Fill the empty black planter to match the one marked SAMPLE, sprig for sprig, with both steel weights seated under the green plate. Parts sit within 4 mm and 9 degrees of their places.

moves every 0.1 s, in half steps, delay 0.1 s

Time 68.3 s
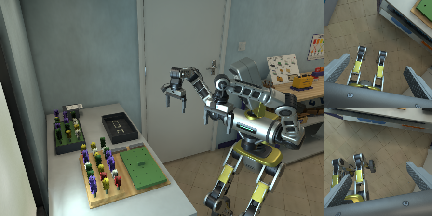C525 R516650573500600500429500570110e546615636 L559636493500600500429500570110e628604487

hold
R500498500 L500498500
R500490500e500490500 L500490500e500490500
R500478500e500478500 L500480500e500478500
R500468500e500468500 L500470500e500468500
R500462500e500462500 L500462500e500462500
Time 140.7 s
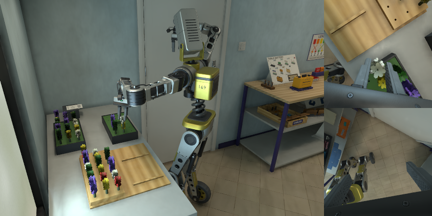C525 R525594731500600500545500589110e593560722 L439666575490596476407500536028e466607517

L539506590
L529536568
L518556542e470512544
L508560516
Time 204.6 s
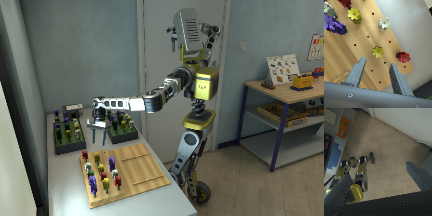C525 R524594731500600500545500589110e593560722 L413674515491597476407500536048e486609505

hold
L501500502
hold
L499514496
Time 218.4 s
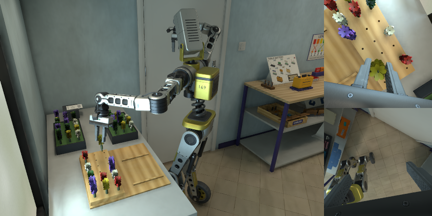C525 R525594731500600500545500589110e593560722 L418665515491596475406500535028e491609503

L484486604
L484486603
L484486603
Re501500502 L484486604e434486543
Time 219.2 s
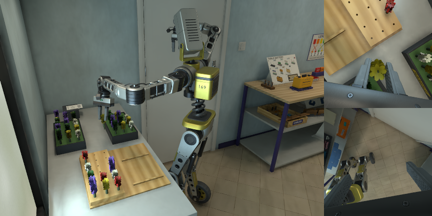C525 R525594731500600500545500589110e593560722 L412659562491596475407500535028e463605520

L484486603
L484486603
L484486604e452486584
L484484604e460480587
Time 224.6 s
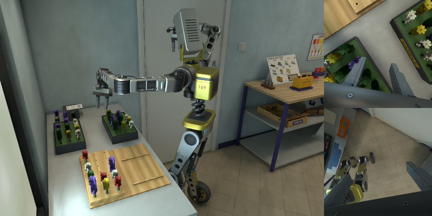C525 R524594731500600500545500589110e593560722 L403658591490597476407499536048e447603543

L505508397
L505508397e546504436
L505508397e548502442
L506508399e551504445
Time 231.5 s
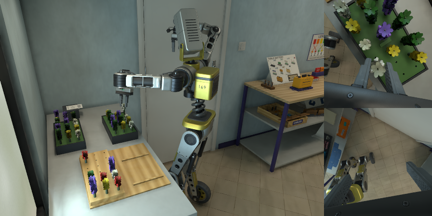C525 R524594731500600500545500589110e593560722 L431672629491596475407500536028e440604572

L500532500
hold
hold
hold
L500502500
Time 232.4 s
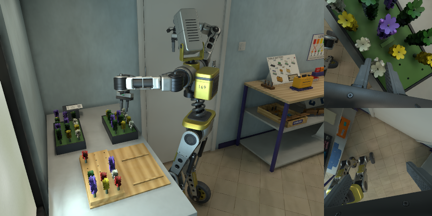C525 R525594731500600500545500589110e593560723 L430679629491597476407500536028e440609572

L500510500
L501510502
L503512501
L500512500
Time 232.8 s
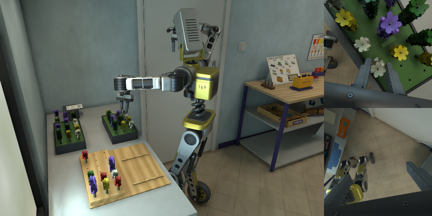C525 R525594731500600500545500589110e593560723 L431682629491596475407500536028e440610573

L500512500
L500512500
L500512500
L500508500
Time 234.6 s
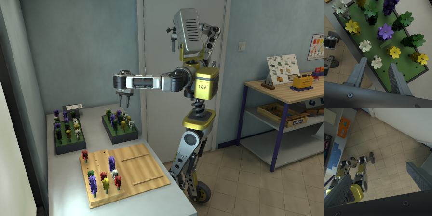C525 R525594731500600500545500589110e593560723 L431668627490597476407500536044e440605569

L505478403e520482409
L505500397e527496404
L507510394e535506404
L507512394
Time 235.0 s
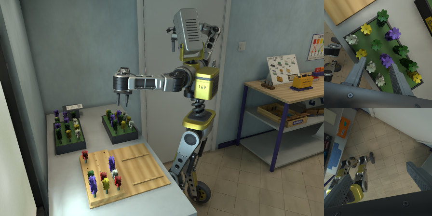C525 R525594731500600500545500589110e593560723 L431661608490597476407499536048e445601549

L507512394
L505510395
L505510395
L507510396
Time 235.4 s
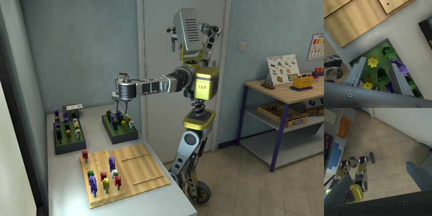C525 R525594731500600500545500589110e593560723 L433664584490597476407499536048e456604528

L507510396
L505510395
L505512395
L505512395
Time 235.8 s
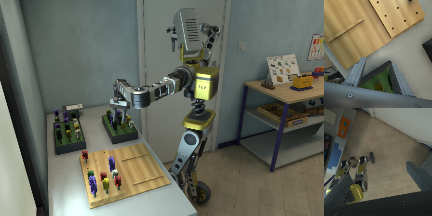C525 R525594731500600500545500589110e593560723 L434666561491597476407500536048e474608511

L505510395
L507510394e583516472
L507510394e579516478
L505510397e567512486
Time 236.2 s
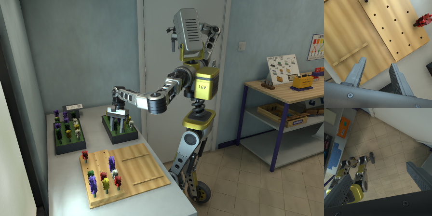C525 R525595731500600500545500589110e593560723 L435668538491597476407500536048e493610502

L505510395e560508490
L507510394e553508495
L507510396
L504512399
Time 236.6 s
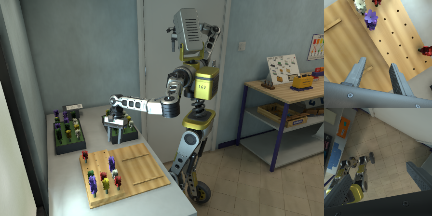C525 R524594731500600500545500589110e593560723 L436671514491597476407500536048e507613500

L504514418
L503512446
L502508474
hold
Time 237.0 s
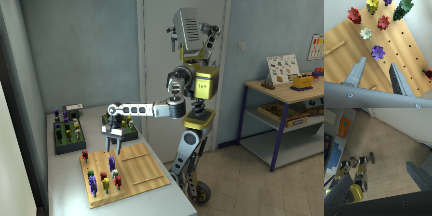C525 R524594731500600500545500589110e594559723 L437674496491597476407500536048e513612499

L499500498
hold
L500502500
L497522497
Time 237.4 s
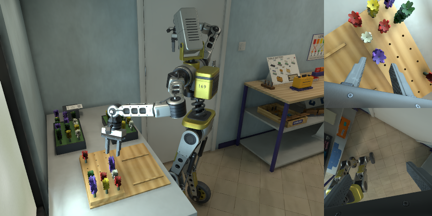C525 R524594731500600500545500589110e594559723 L437674495491597476407500536048e513612499

L494546489
L495556485e485508501
L495558485e484512501
L496550487
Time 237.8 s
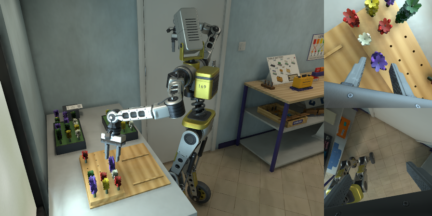C525 R524595731500600500545500589110e593560723 L436682493491597476407500536048e511613499

L497540491
L498524494
hold
hold
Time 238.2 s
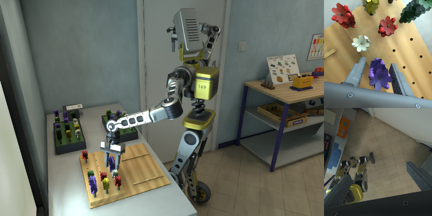C525 R524594731500600500545500589110e593560723 L435691491491597476407500536048e508614500

L500500500500500500460
L500500500500500500460
L500500500500500500462
hold
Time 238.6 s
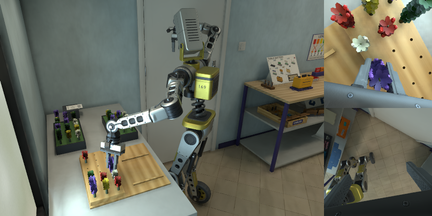C525 R525594731500600500545500589110e593560723 L435691491491597476407500536028e508614500

L500496500
L500468500
L501434502
L499410511
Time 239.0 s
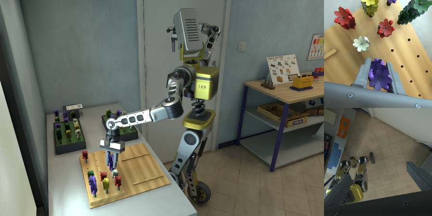C525 R524594731500600500545500589110e593560723 L435686491490597476407500536028e509613499

L497402522e508498499
L491416549499500498500e494500500
L486436577e477500501
L484458596
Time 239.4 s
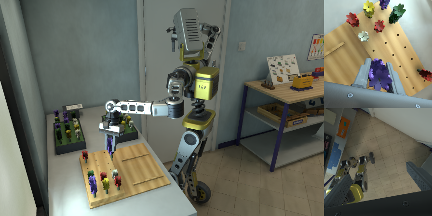C525 R525594731500600500545500589110e593560723 L434667499491597476407500536028e511612499

L483476605
L484486609
L482486609
L481484608
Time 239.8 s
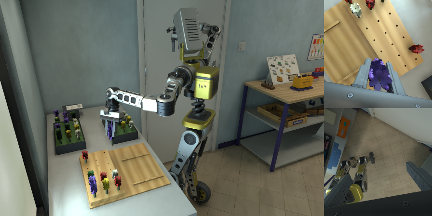C525 R525594731500600500545500589110e594559723 L430662522491596475407500536028e500611501

L483484607
L483486607
L483486607
L484484609
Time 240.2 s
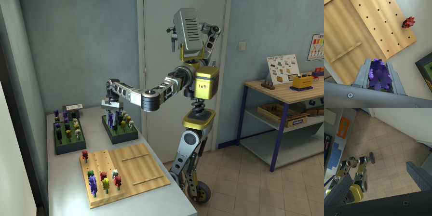C525 R525594731500600500545500589110e594559723 L427658546491596475407500536028e483608506

L483484607
L481486608
L481486608
L483484607
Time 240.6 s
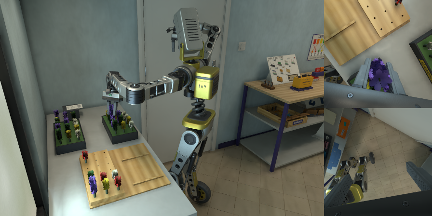C525 R525594731500600500545500589110e594559723 L423655570491597475407501536028e465605518

L483484607e437478582
L483484607e443480587
L481484608e450482591
L483486607e457486597
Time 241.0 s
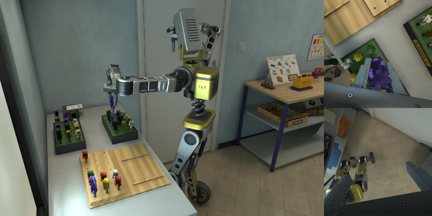C525 R524594731500600500545500589110e593560722 L420651594491597475407501536028e450601537

L483486607e465488598
L483484607
L483488607
L483508601
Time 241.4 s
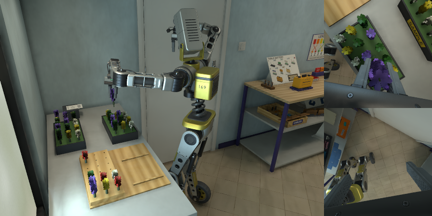C525 R524594731500600500545500589110e593560723 L416648618492597475407501535028e442598560

L484530590
L489556561
L494578532
L498590511
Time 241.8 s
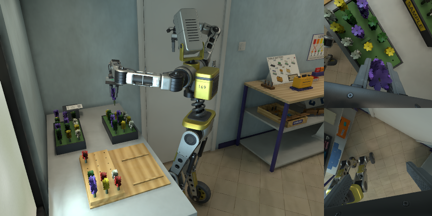C525 R525595731500600500545500589110e593560723 L414656635491596475407501536028e441601579

L499590503e499536504
L499580498
L499564498
L500538500
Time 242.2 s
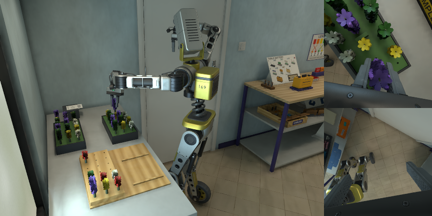C525 R525594731500600500545500589110e593560723 L413675636491597475407500536028e441609581

hold
hold
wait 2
L499504498
L499508498
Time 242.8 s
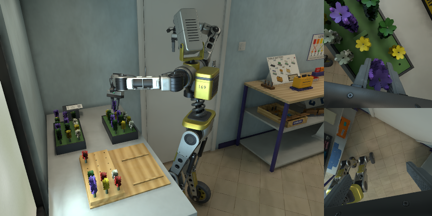C525 R524594731500600500545500589110e593560723 L413678636491597476407500536028e441612582

L499512498
L500512500
L500512500
L500510500
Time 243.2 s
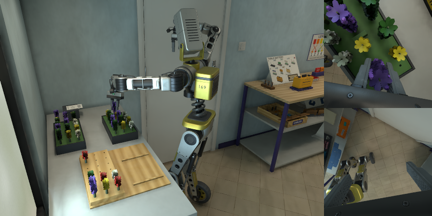C525 R524594731500600500545500589110e593560723 L413680635491597476407500536028e441613582

L500510500
L500512500
L500512500
L500512500
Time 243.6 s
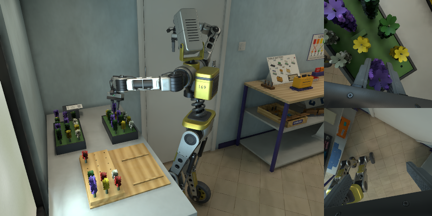C525 R525594731500600500545500589110e593560723 L413683635491597476407500536028e441614582

L500512500
L500510500
L500506500
hold
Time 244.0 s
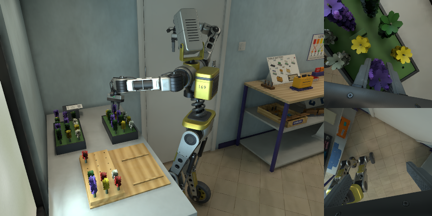C525 R524594731500600500545500589110e593560723 L413685635491597476407500536028e441616582

hold
L500502500500500500516
hold
hold
hold
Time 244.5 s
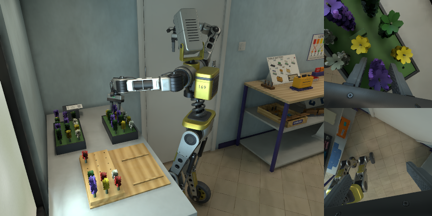C525 R525594731500600500545500589110e593560723 L413686635491597476407500536044e441616582

L500484500
L500452500
L500422500e496458493
L501406497e494450489
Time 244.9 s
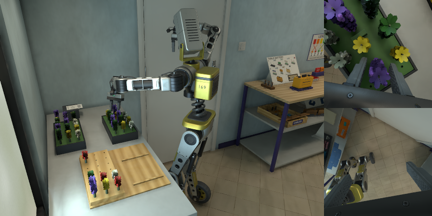C525 R524594731500600500545500589110e593560723 L413681635491597476407500536044e441614582

L500404481500500500503e498450475
L502416455
L506440429
L505472410
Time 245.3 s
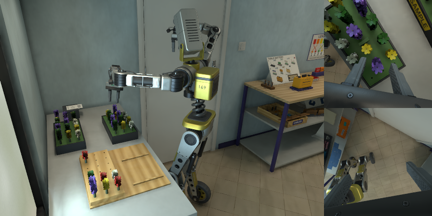C525 R525595731500600500545500589110e593560722 L414661631490597476407500536047e440603575

L506496399
L507508394
L507512394
L507512396e533502411
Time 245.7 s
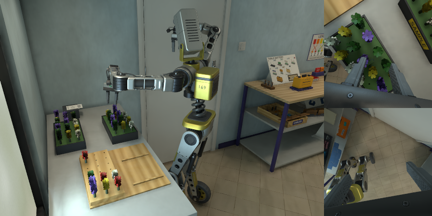C525 R524594731500600500545500589110e593560722 L415658609490597476407499536047e443603554

L507510396e540500413
L507510396e546504417
L507510394
L505510395
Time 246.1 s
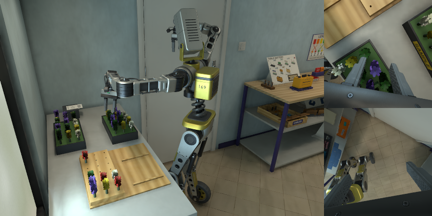C525 R525595731500600500545500589110e593560723 L416660586491597476407500536047e452604534

L505510397
L507510396
L507510396
L507510396
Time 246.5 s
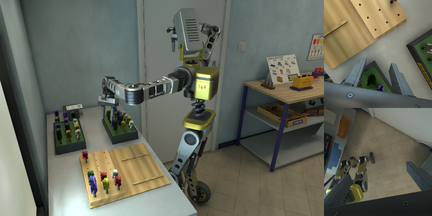C525 R524594731500600500545500589110e593560723 L417663563491597476407500536047e465606518

L507510396
L505510395
L505510395
L507510396
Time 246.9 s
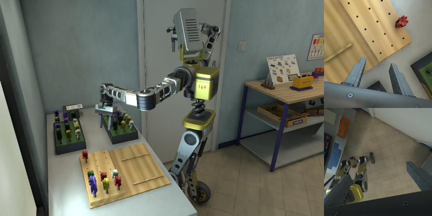C525 R525594731500600500545500589110e593560723 L418665539491597476407500536047e480608508

L507510396
L507510396e547510484
L507510396e541514490
L507510396e535508490
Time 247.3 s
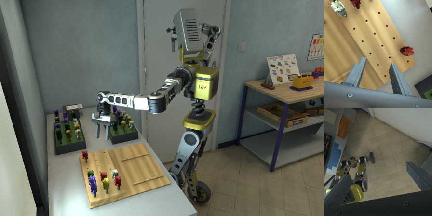C525 R525595731500600500545500589110e593560722 L420667516491597476407500536047e492609503

L505510397
L507512394
L507510394
L507510396
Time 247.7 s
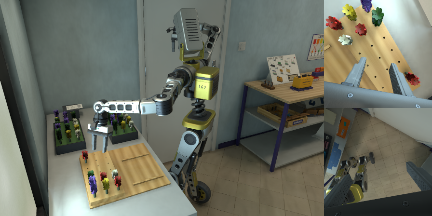C525 R525595731500600500545500589110e593560723 L421670493491597476407500536047e498610501

L505510397
L505510397
L505510408
L503512434
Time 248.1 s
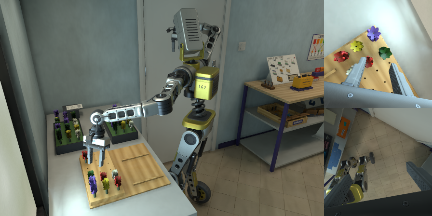C525 R525594731500600500545500589110e593560723 L422672470491597476407500536047e497610501

L501510460
L499504484
hold
hold
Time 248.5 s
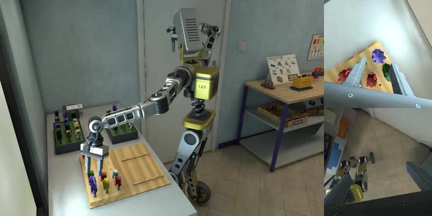C525 R524594731500600500545500589110e593560723 L423674459491597476407500536047e493610502

hold
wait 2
L501502502
hold
L500502500
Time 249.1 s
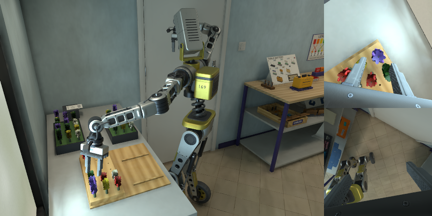C525 R525594731500600500545500589110e593560723 L423674460491597476407500536047e493610502

hold
hold
L498524494
L496550489
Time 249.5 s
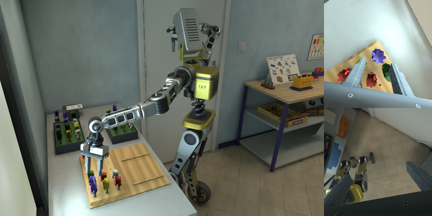C525 R525594731500600500545500589110e593560723 L423675460491597476407500536047e493610502

L495560485
L495556485
L496548487
L496538489
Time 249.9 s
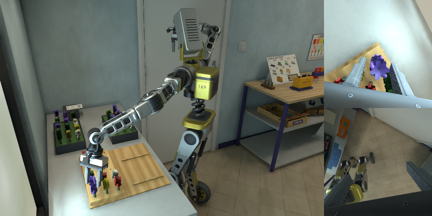C525 R524594731500600500545500589110e593560723 L422687457491597476407500536047e486610505

L497522492
hold
hold
L501500502500500500460
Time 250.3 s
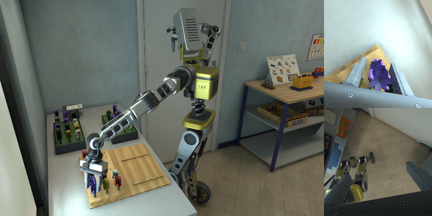C525 R524594731500600500545500589110e593560723 L421691455491597476407500536047e481611507

L501500502500500500460
L500500500500500500469
hold
L500494500
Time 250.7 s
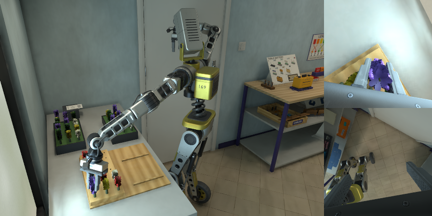C525 R525594731500600500545500589110e593560723 L421692455491597476407500536028e481611507

L500466500
L498434501
L500410500
L501398502
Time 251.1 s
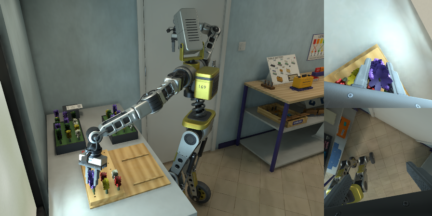C525 R525594731500600500545500589110e593560723 L421681455490597476407500536028e485610505

L499396511
L498402526
L493424553
L488452582e515504495
